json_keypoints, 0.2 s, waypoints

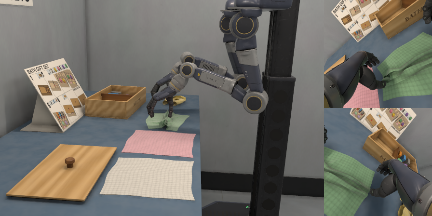R 412 -100 79, 2 5 -100, 100 0 2, 62, tips 15 8 125, 21 85 125, 4 85 125, -12 86 122, -28 88 109. L 399 115 63, 1 -5 -100, -100 0 -1, 62, tips 15 -8 125, 21 -85 125, 4 -85 126, -12 -86 122, -28 -87 109. Base. Camera 261 1563 475, 9 -96 -26, -100 -10 2
{"right": {"points": [409.8, -106.5, 198.8, 370.9, -100.2, 78.3, 452.8, -99.9, 79.7], "thumb": [15.0, 8.4, 124.9], "index": [20.7, 85.1, 125.4], "middle": [3.8, 85.4, 125.5], "ring": [-12.4, 85.8, 121.6], "little": [-27.8, 88.2, 109.0]}, "left": {"points": [397.1, 121.0, 182.6, 357.9, 115.3, 62.2, 439.8, 115.3, 63.4], "thumb": [14.9, -8.3, 124.5], "index": [21.2, -85.2, 125.4], "middle": [4.3, -85.3, 125.6], "ring": [-12.2, -85.6, 121.5], "little": [-27.7, -87.4, 109.4]}, "base": [0.0, 0.0, 0.000]}

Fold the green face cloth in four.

{"right": {"points": [417.1, -107.3, 200.4, 378.3, -101.0, 79.9, 460.0, -100.7, 81.3], "thumb": [15.0, 8.3, 124.9], "index": [20.7, 85.0, 126.0], "middle": [3.9, 85.6, 125.5], "ring": [-12.4, 86.0, 121.6], "little": [-27.7, 88.1, 109.0]}, "left": {"points": [412.4, 122.0, 196.2, 372.9, 116.2, 75.8, 455.0, 116.3, 76.9], "thumb": [15.0, -7.8, 124.5], "index": [21.2, -85.4, 125.3], "middle": [4.3, -85.5, 125.6], "ring": [-12.1, -85.8, 121.5], "little": [-27.6, -86.9, 109.8]}, "base": [0.0, -0.2, 0.000]}
